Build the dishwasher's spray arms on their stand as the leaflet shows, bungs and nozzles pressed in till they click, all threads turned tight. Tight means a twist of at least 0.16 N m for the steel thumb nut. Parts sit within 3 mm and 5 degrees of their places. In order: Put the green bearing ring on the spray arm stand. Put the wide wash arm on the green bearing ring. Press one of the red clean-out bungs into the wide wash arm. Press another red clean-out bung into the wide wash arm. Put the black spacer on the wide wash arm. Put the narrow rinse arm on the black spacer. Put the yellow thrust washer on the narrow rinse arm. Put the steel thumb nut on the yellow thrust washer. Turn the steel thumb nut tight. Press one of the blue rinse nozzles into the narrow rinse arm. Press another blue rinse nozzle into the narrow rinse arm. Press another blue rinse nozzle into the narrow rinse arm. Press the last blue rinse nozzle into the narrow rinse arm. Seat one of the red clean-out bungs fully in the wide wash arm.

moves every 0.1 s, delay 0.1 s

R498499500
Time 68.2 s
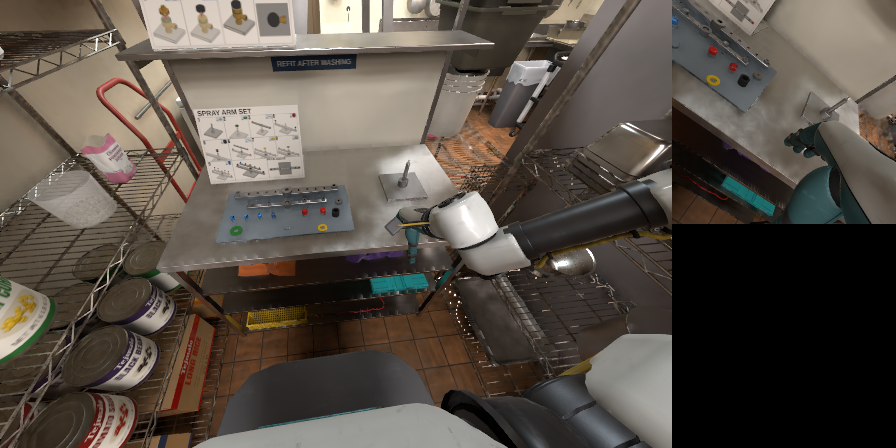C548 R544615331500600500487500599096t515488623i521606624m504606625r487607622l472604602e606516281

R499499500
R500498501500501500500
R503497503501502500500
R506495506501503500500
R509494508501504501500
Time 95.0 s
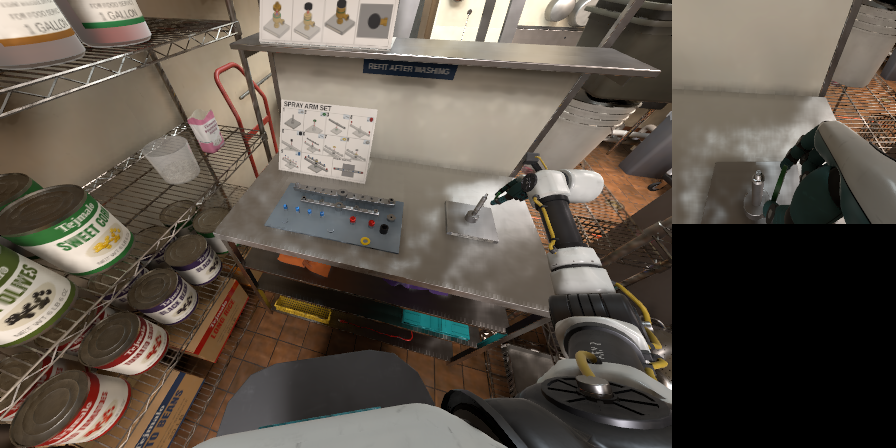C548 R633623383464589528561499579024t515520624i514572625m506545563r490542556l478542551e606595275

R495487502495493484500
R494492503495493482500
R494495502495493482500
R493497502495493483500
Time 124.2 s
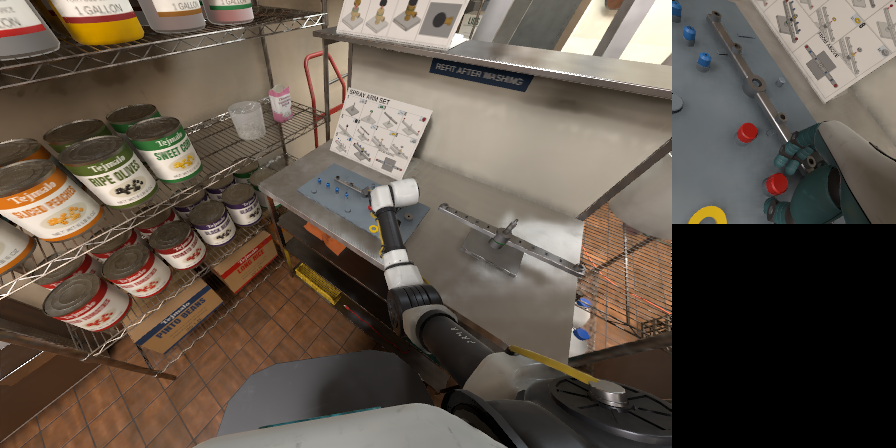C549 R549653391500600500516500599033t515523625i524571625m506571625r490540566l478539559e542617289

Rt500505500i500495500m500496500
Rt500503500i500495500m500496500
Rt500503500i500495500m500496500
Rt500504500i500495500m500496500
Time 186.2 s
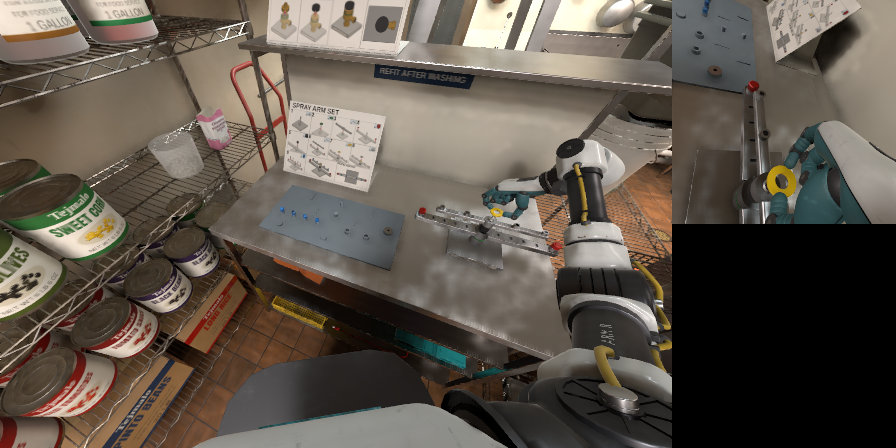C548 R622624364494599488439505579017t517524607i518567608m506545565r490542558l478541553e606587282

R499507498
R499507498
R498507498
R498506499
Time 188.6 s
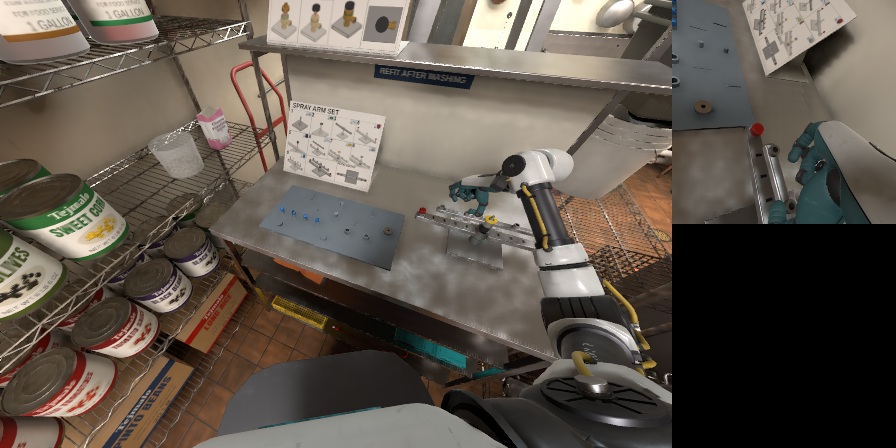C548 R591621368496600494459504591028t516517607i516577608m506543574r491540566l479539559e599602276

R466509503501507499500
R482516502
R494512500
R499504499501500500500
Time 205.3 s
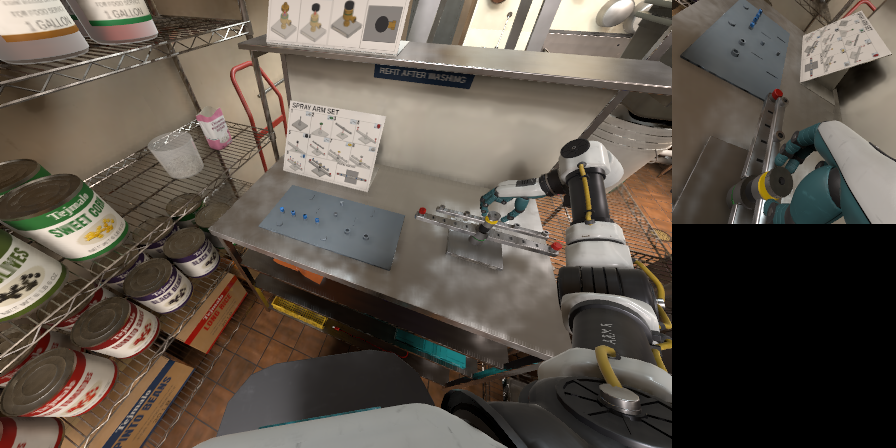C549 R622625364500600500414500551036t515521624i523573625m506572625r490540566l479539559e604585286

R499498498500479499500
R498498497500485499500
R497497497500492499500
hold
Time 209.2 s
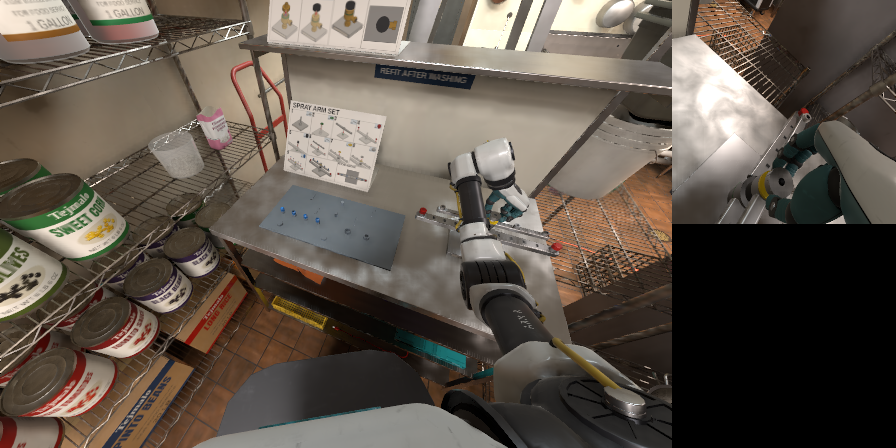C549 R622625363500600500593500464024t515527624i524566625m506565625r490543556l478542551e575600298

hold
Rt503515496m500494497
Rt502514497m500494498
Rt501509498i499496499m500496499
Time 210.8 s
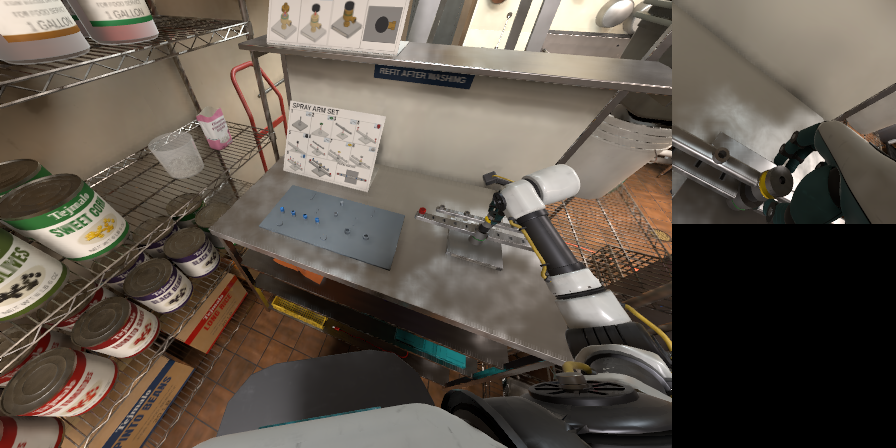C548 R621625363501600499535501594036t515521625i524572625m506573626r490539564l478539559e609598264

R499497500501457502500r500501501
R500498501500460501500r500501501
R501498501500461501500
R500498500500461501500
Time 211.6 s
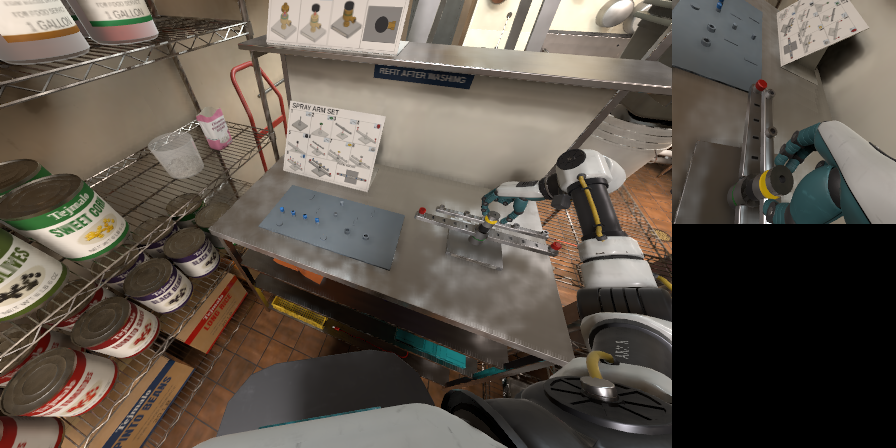C548 R622625364500600500428500569036t515521625i523572625m506573626r491540566l479539560e610588274

R498498498500475499500
R498498498500476500500
R499498498500478500500
R497498498499486500500
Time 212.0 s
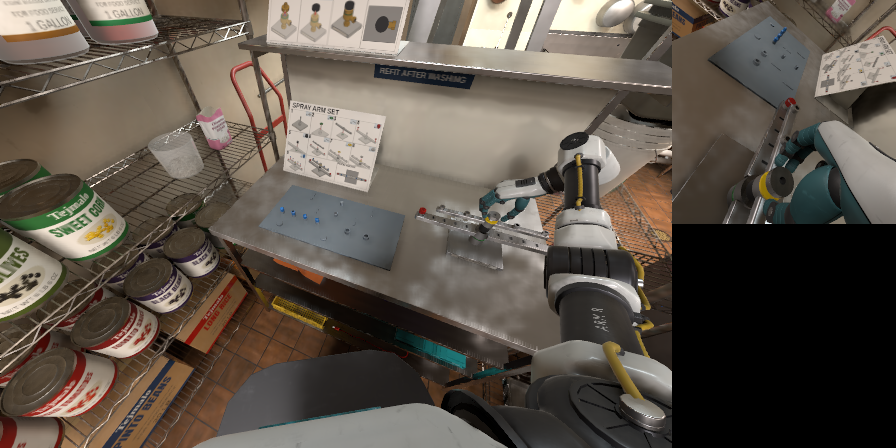C548 R622625364499600501406499535036t515521625i523572625m506573626r490540566l479539560e599580294

R497497497499495499500
hold
hold
hold
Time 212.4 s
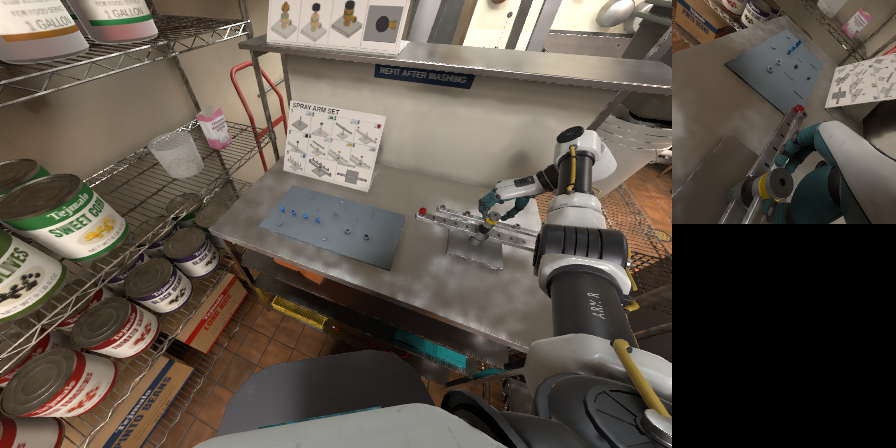C549 R622625363500600500405500531036t515521625i523572625m506573626r490540566l479539560e598577296

R498498498
Rt500506500i500496501m500494500
R497498498501502500500
R498498497501504500500t500506500i500495500m500494500
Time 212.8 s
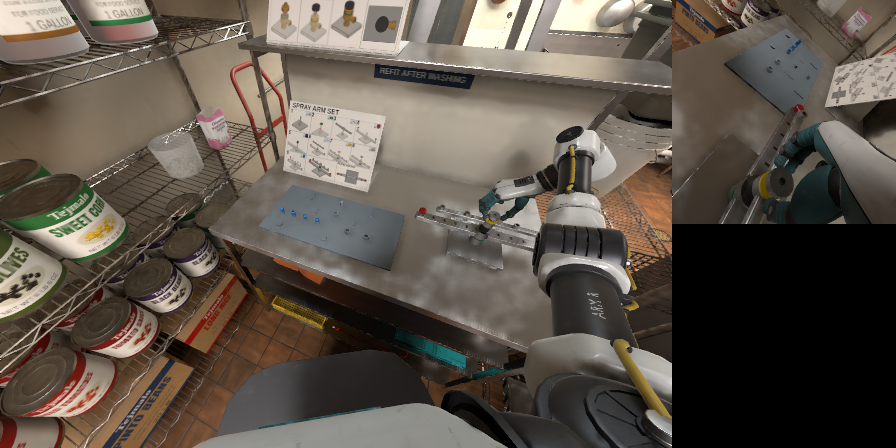C549 R622625363500600500405500532029t515525625i524569626m506568626r490540566l479539560e598578296

R499498497500505500500t500506499i500497499m500498499
R498498497500505500500t501515496i499493498m500494497r500500498l500500498
R498498498500505500500t503523492i499490497m500490495r500500497l500500497
R498497498500508500500i499490497l501500497
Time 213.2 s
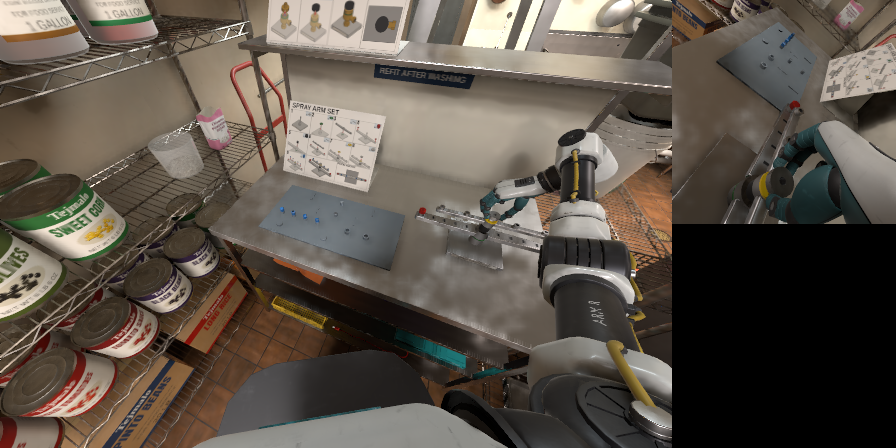C549 R622625363500600500407500538025t514527624i524567625m506567625r491540564l479539559e599581293

R498497498500518500500t503524492i498487497m499488496r500500497l501500497
R498497498501527499500t503525491i498487496m499487495r499500497
R498497497501532499500t503524492m499488496l500500498
R499497498501536500500t502518495i499491498m500492498r500500497l500500498
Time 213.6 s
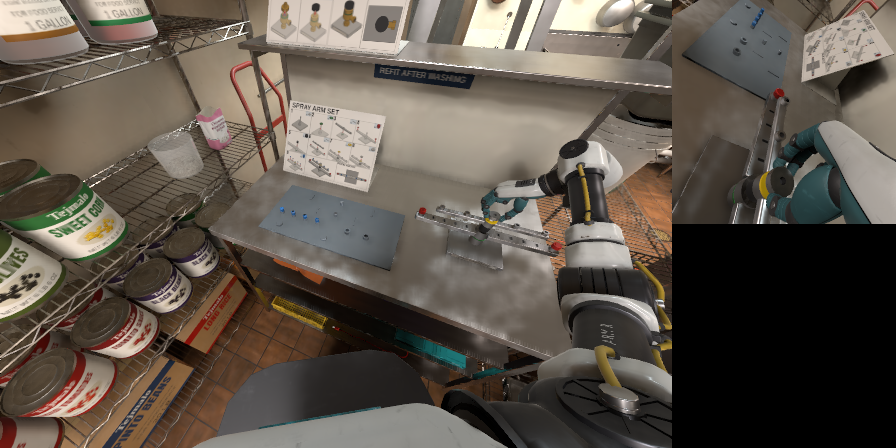C549 R622625363501600500422501562023t514528624i524566625m506566625r490540561l479539555e606586282

R499497499500539501500t503519494m500491497l500500498
R499497499500540500500t504520494i498491497r500501497l500501498
R498497499501540500500t504518495l500501498
R498497499501539500500t504516496i499492498m500492497
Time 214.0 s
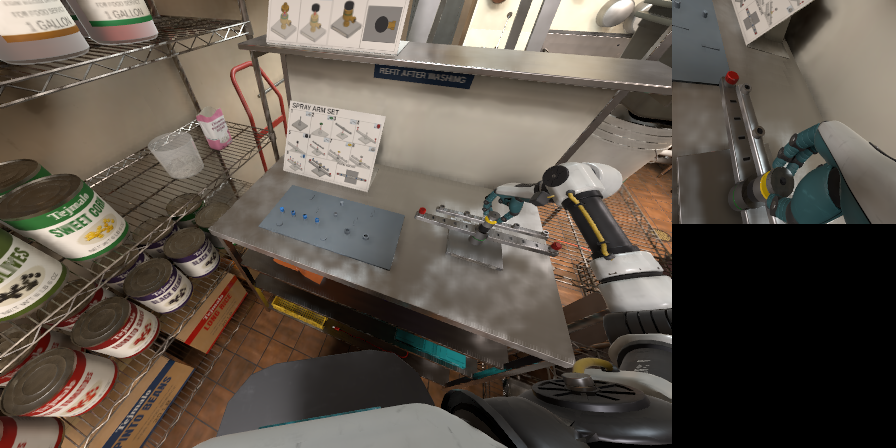C548 R621625363500600499472501596024t514528624i523566625m506567625r490541557l479540552e617586262

R499497499501540500500t504515496i499493498r500501499l500501499
R499497499500543500500
R499497499500546499500r500502499l500501499
R499497499500550499500i499492498
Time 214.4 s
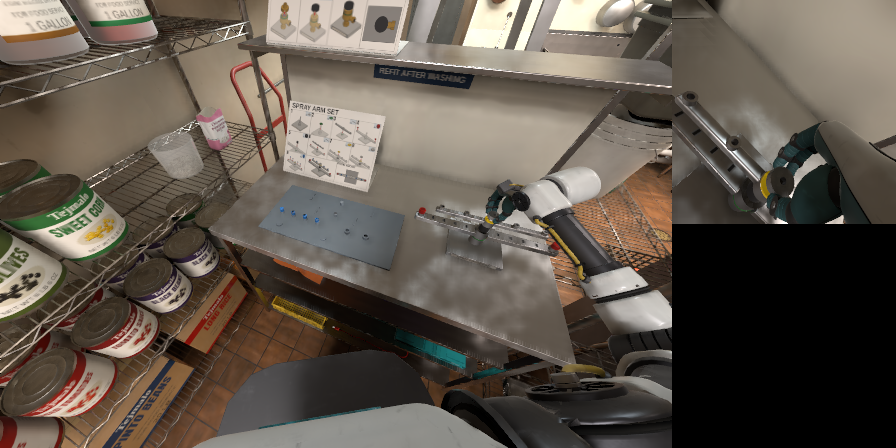C548 R621625363499600499523501597024t514528624i524567625m506567625r490542556l478541551e616589259

R499497499500554499500t504517495i499491497m500491496
R499497499500555499500i499490498
R499497499499555499500t503518495m500491497
R499497499499556499500t502520494i498489497m500490497
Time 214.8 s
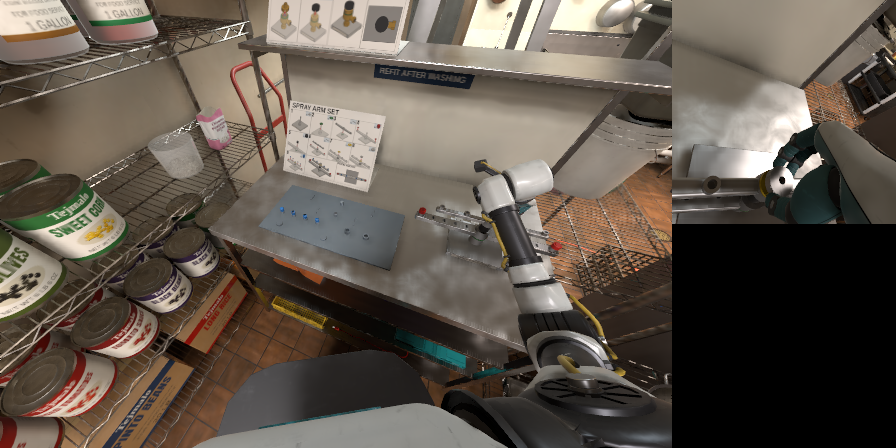C549 R621625363499600501583500556024t516528624i524567625m506566625r490543556l478541551e597607272

R499497499499557499500t502519494i498490497m500491497
R499497499499556499500t502518495i498491497m500492497
R499497498498552500500t502516496i499492498m500493498
R499497498498536500500i499493498
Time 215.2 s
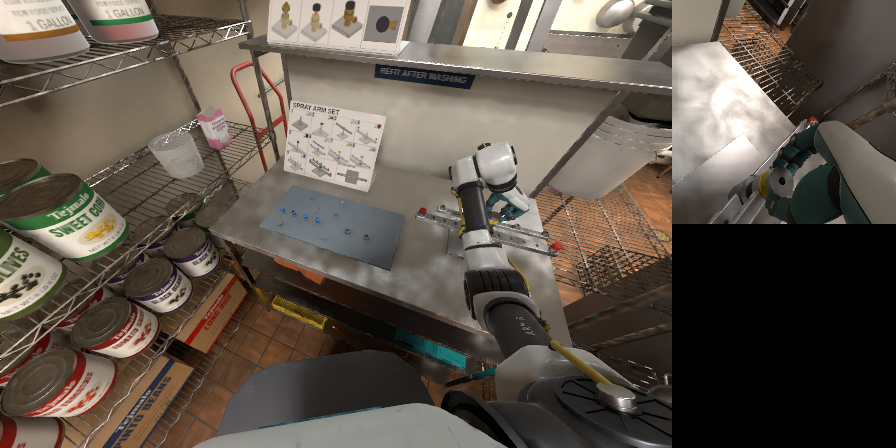C549 R622625363499600501596501473024t515527625i524566625m506566625r490543556l478541551e576602296

R498496498499516499500t502516496m500494498
Rt502515496
Rt502514496i498493498
R499497498t502513497m500494498
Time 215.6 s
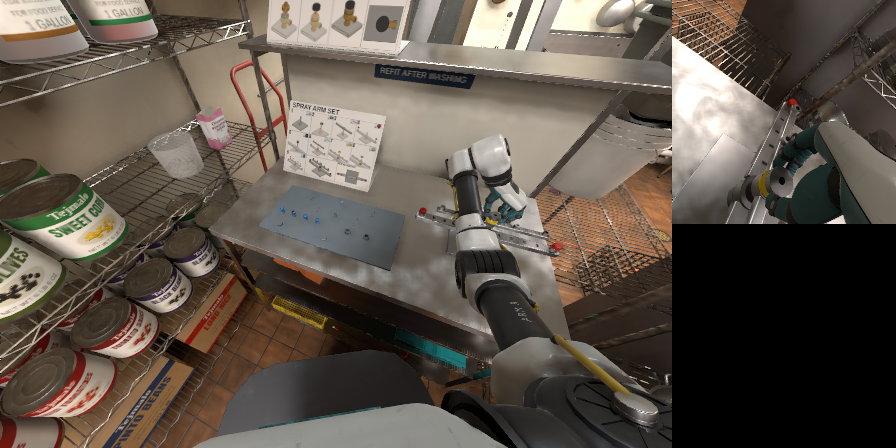C549 R621625363500600500591500459024t515527625i524566625m506566625r490543556l478541551e573599299

Rt501508498i499496499m500497499
R499497498500498500500t500502500i500499500m500499500
R499498498500489500500t500498500i501502500m500502500
R499498499500470500500t500497500i500503500m500504500
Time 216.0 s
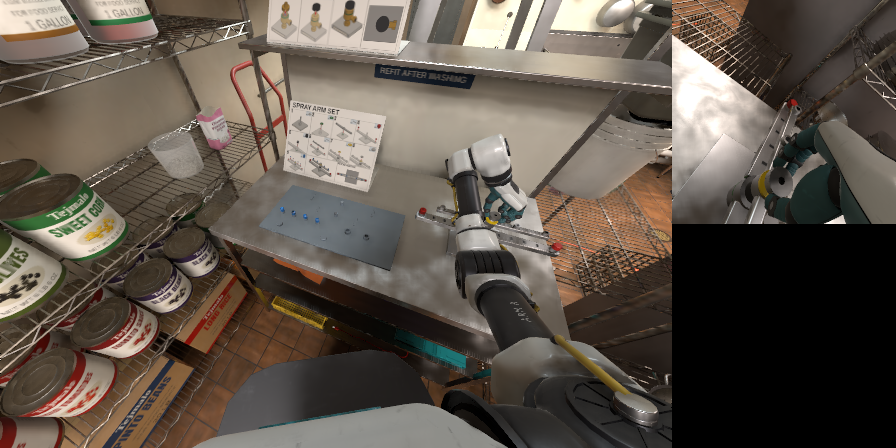C549 R622625363500600500594500465027t516525625i524568626m506567626r490543556l478541551e574601298

R499498499500454500500t499494500i500506500m500506500r500499501l500499501
R499498498500446500500i500504500r500499502
R500498498500445500500t499497500i500502500r500498506l500499504
R500498499500444500500t500500499r500499504
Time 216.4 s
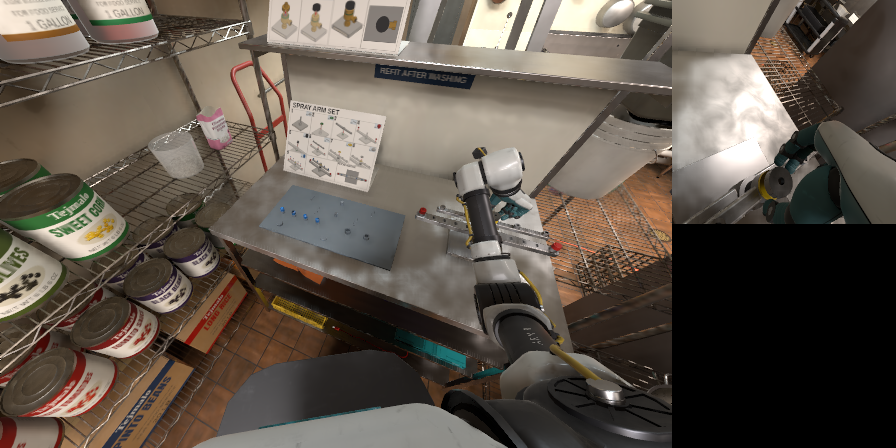C548 R622625363500600499594500535038t515520625i524573626m506573626r490541559l478540552e587609281

R499498500500444501500l501499506
R497498500500443501500t500501500r500498503
R497498499500445501500r500498503l501499504
R497497499501450501500r500499503l500500502
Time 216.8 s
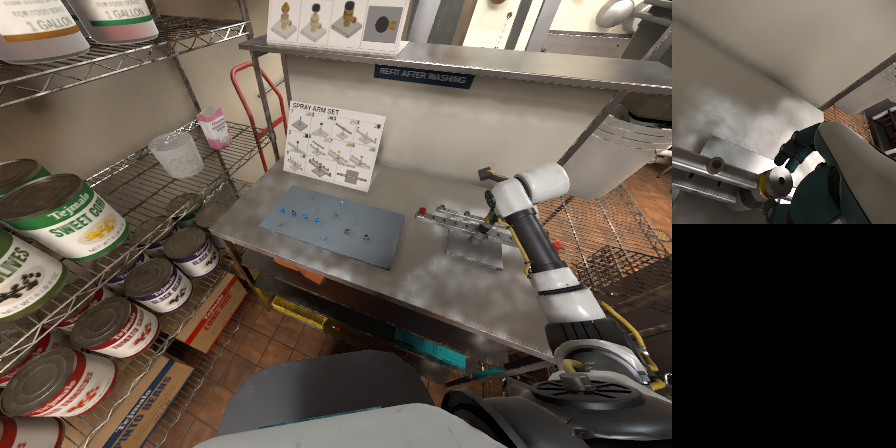C548 R621625363501600499549501587037t515521624i524573626m506573626r491540563l479539558e605602267

R498497500501455502500l500500501
R499497500501458502500r500501501
R501498501500460501500r500501501
R501498501500461501500
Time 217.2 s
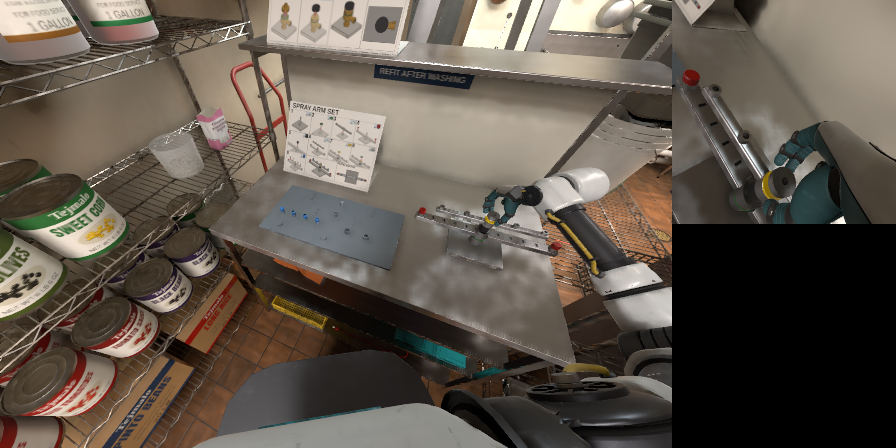C548 R621625363501600499487501599037t515521625i524573626m506573626r491540565l479539559e617587260

R500499500500461501500r499500501
R500498499500460500500
R499498499500460500500
R497498500500465500500
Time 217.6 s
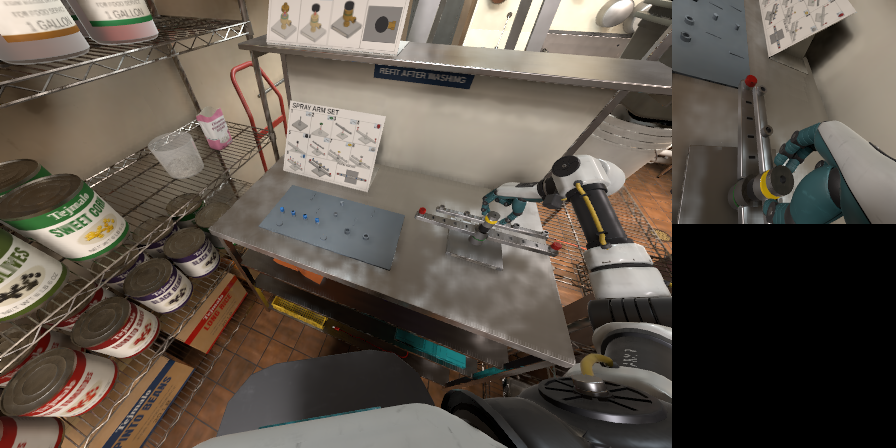C548 R622625363501600499436501577037t515521625i524573626m506573626r490540566l478539560e613587270

R497498499500471500500
R498498498500475500500
R500498498500477500500
R499498498500480499500
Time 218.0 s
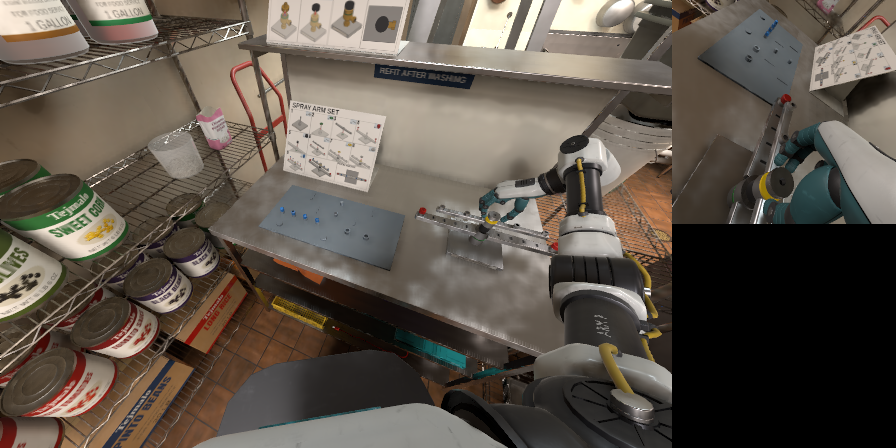C548 R622625364500600500409500542037t515521625i524573626m506573626r490540566l478539560e601582291

R497497498500487499500
hold
hold
hold
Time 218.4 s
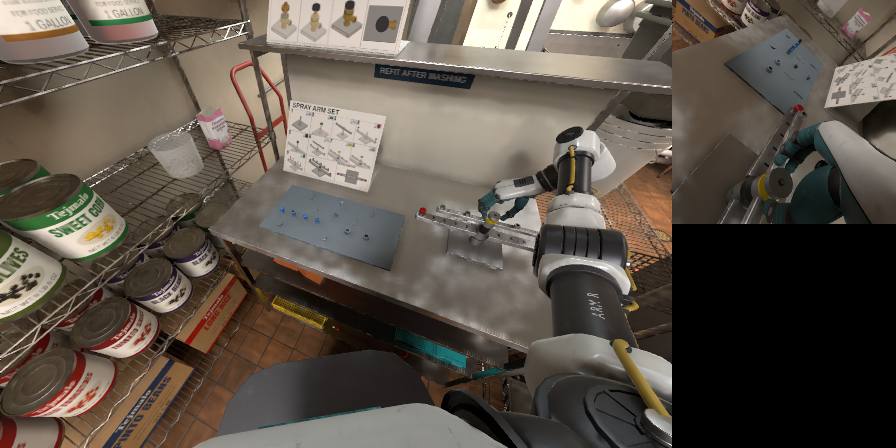C549 R621625364500600500405500531037t515521625i524573626m506573626r490540566l478539560e598577296

hold
R498498497500503500500t500503500i500497500m500497500
R498498498500504500500t500506500i500494500m500494500
R498498497500505500500
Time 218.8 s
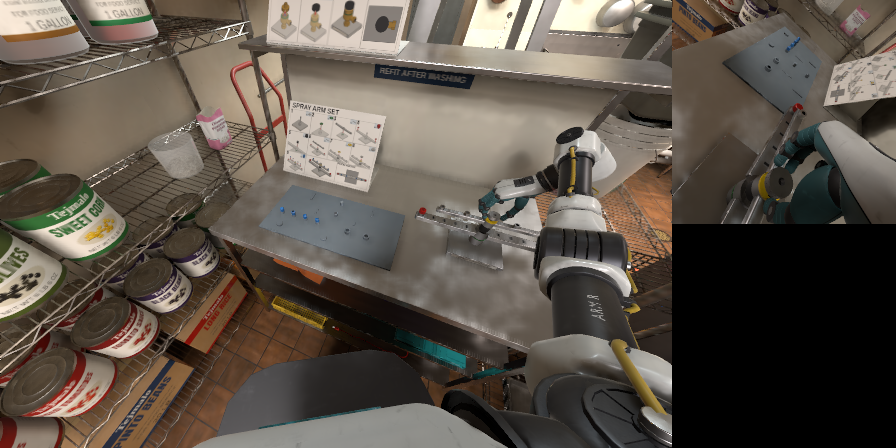C549 R622625364500600500406500534031t515524625i524570626m506570626r490540566l478539560e598579295

R498498497500505500500t500502500
R498498497500505500500t501511497i499495499m500496498r500501499l501500499
R498498498500507500500t502524493i498490497m500490496r500500497l501500497
R499498498501516500500t503531488i498486495m500486494
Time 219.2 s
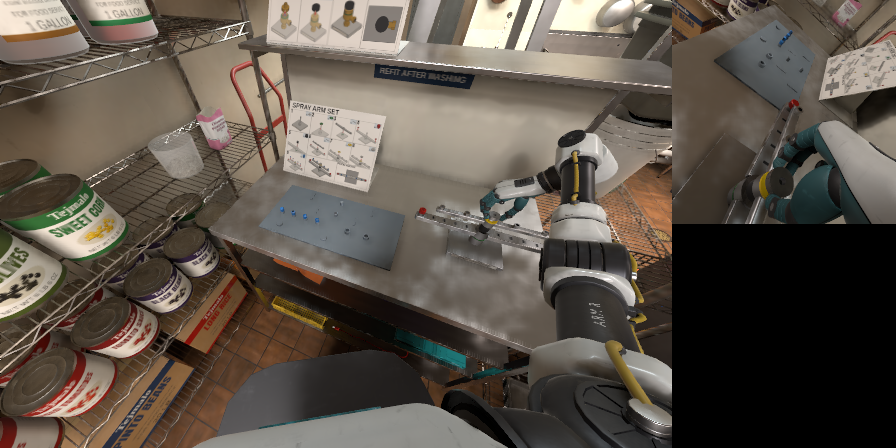C549 R622625363500600500408500540025t515527624i524567625m506567625r490540565l479539559e600581292

R499497498501526500500t504528489r500500497l501500497
R498497498501531500500t504528490i498486496r500500497
R498497498500535500500t504526491l501500498
R498497498500538500500t504525491i498487496m499487495r500501497l500500498
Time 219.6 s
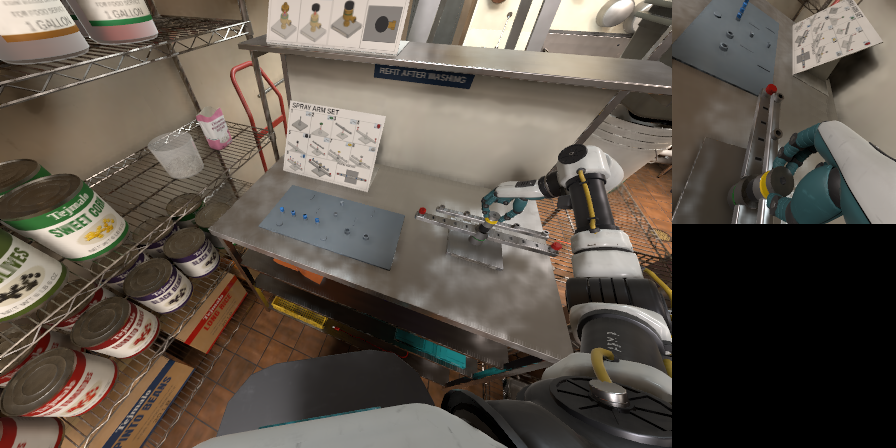C548 R621625363501600500428501570023t514528624i524566625m507566625r490540561l479539556e608587278

R498497499501540500500t503520494i498490498m499490497l500500498
R498497499501540500500t504517495i498491498m499492497r500501497l500501498
R498497499501539500500t504516496i498492498m500492498l500501498
R498497499501540500500t504513497i499493498m500493498r500501498
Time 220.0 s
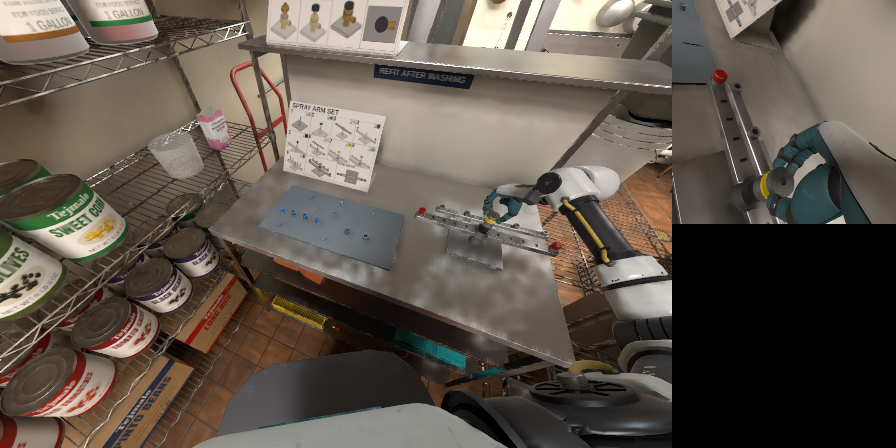C548 R621625363500600499476501597024t514528624i524566626m506567625r490541558l479540553e617586263

R498497499500542500500t504512497l500501499
R499498500500545500500t504511497i499494498m500494497r500501499l500501499
R499498500500550499500t504510497r500501499l500501499
R499497499500553499500t503511497i499493498r500502499
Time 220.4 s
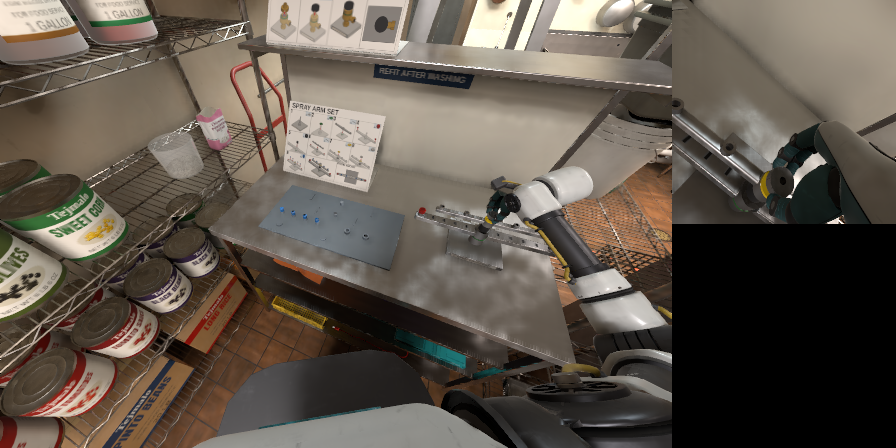C548 R621625363499600500536501593024t515527624i524567625m506567625r490542556l478541551e614593260

R499497499500555499500t503517495i499490497m500491497
R499497499500556499500t503523492i498487496m500488496
R499497499499557499500t503525492i498486496
R499497499499556499500i498487496
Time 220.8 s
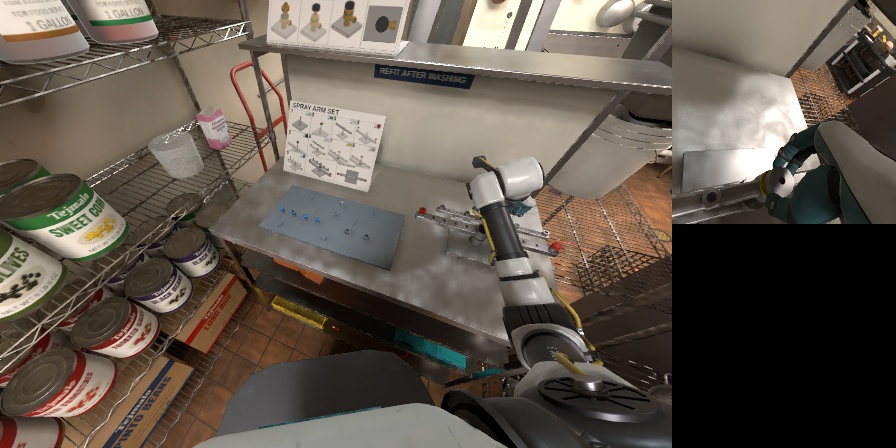C549 R621625363499600501591500542023t516528624i524566625m506566625r490543556l478541551e593609276

R499497499499555499500t503524492
R499497499499554500500t503522493i498489497m499490496
R499497498498540500500t503519494i498491497m499492497
R498496498498520499500t504518495i498492498
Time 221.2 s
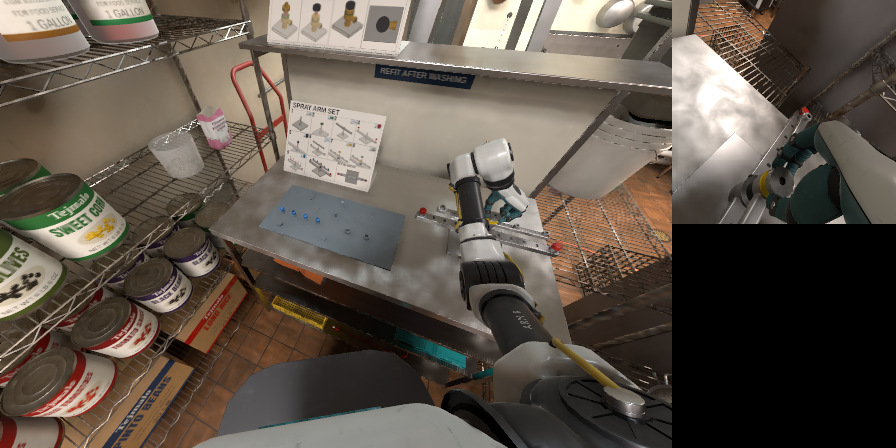C549 R622625363499600501595501468023t515528624i525566625m506566625r490543556l478541551e576603295

R498496498499506499500t504517495m500493498
hold
R499497498t502516496
hold
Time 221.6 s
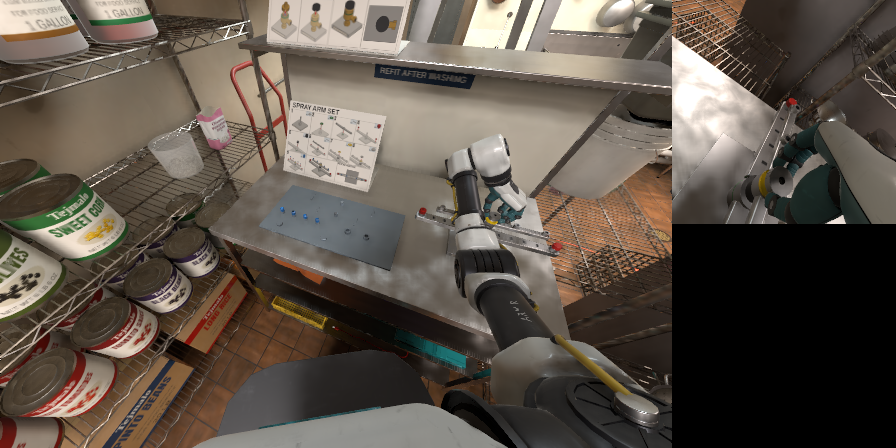C549 R621625363500600500591500459024t516527624i524567625m506566625r490543556l478541551e573599300

Rt501515496m500494498
R499497498500499500500t500507498i499496499m500497499
R499498498500497500500t501500500i500501500m500501500
R499498498500483500500t500498500i500502500m500502500
R499498499500464500500t500496500i500504500m500504500
R500498498500451500500t499495500i500505500m500506500r500498502l500499502
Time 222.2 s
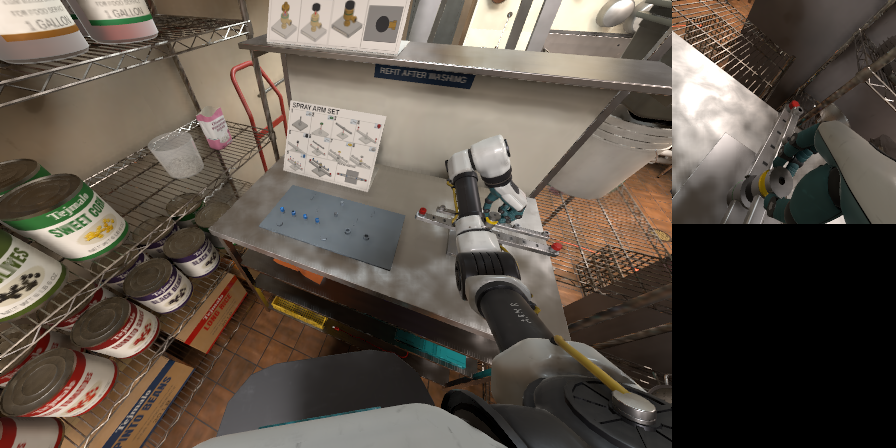C549 R622625363500600500597500474028t517525625i524569625m506568625r490543556l478541551e577604294

R500498498500446500500t499496500r500499504l500499503
R499498499500444500500t499498500i500502500m500502500r500497504l501497504
R499498500500443500500r500499505l501499505
R498498500500443501500t499500500
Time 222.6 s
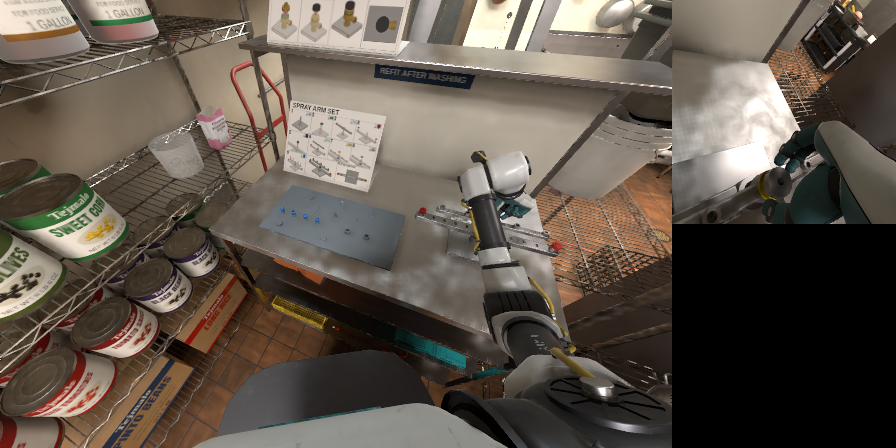C548 R622625363501600499592500540037t516521625i524573626m506573625r490541559l478540554e588609280

R497498499500444501500m501500500r500500504l500501503
R497498499500446501500l500500502
R498497499501451502500
R499497500501456502500r500500502
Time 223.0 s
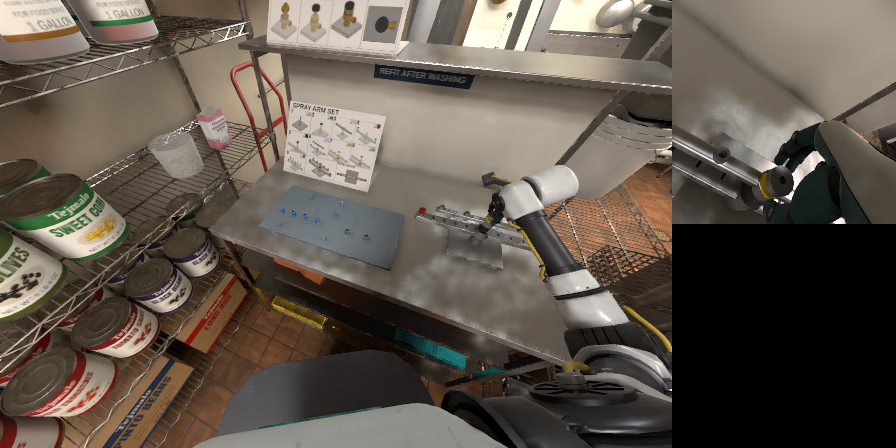C548 R621626363502600499536501593037t515521625i524573625m506573625r490540564l478540558e611596262

R500497500501459501500l500500501
R500498501500461501500
R501498501500461501500
R500499500500460501500
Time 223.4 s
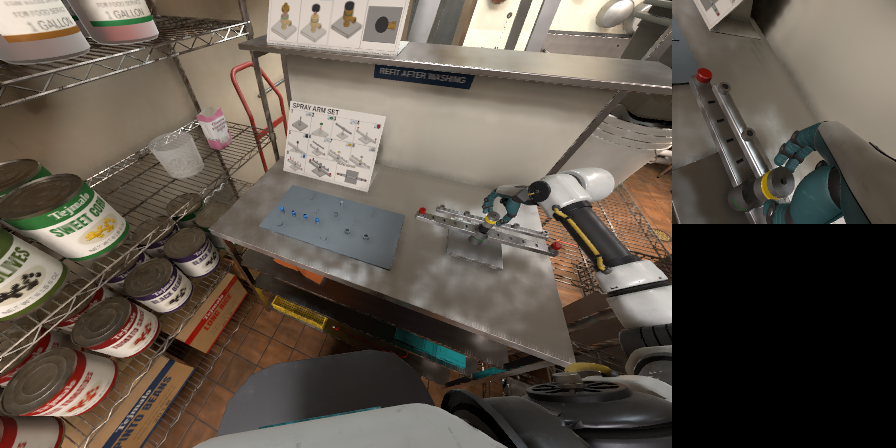C548 R621625363501600499470501595037t515521625i524573625m507573625r490540566l478539560e616586264

R499498499500459500500
R498498499500461500500
R498498499500467500500
R498498499500473500500
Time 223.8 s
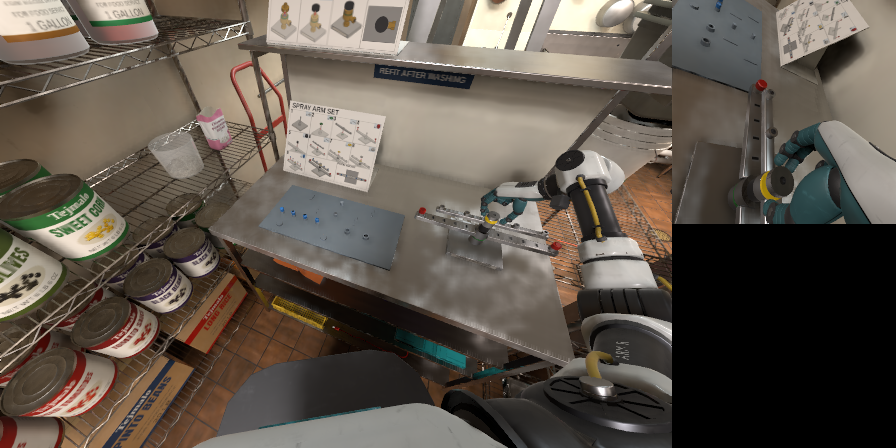C548 R622625363500600500428500570037t515521625i524573625m507573625r490540566l478539560e609588276

R498498499500476500500
R499498498500477499500
R498498498500482499500
R497497497500490499500
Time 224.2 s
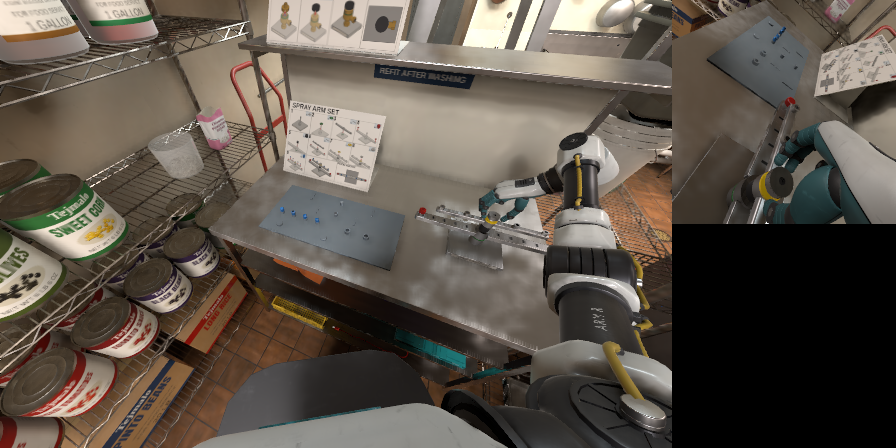C549 R622625364500600500408500539037t515521625i524573625m507573625r490540566l478539560e600582292

R498497497
hold
hold
R498498498500503500500t500506500i500495500m500495500
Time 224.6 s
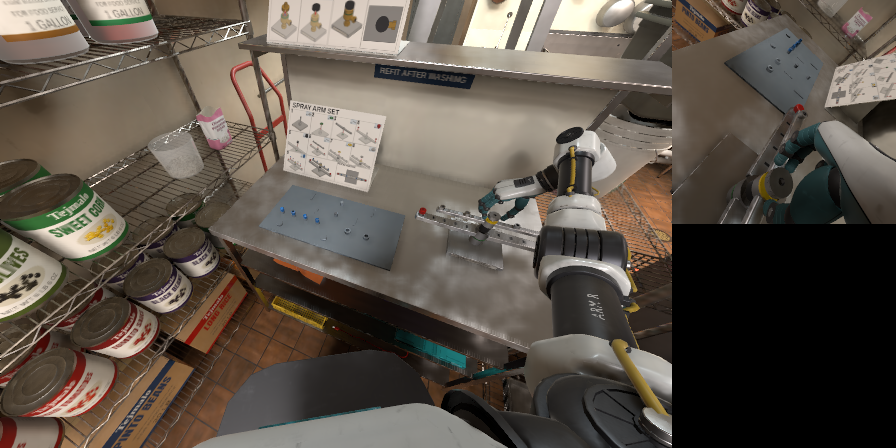C549 R622625363500600500405500531037t515521625i524573625m507573625r490540566l478539560e598578296

R498498498500505500500
R498498497500505500500t500505500i500494500m500494500
R498498497500505500500t500504499i499498499m500498499
R498498497500505500500t502517495i499493498m499493497r500500498l501500498
